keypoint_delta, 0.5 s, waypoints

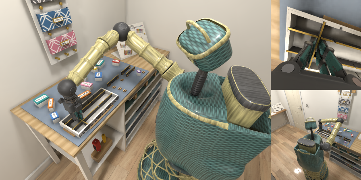R -322 716 559, 1 100 -1, 50 0 86, 14. Base. Camera 768, 2 66 75, 100 -3 0

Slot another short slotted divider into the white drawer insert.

R514461535501500492496500508 B500500500
